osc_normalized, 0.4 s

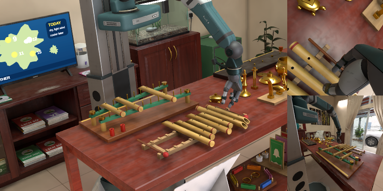R 634 -45 857, -15 -58 -80, 20 77 -60, 19, tips 15 23 124, 15 71 126, 6 43 74. Base. Camera 1426 -1499 1551, -61 70 -36, 77 63 -10

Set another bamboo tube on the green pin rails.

[0.005, -0.004, -0.191, 0.000, 0.000, 0.000, 0.61, 0.000, 0.000, 0.000, 0.000, 0.000, 0.000, 0.000, 0.000, 0.000, 0.000, 0.000, 0.000]
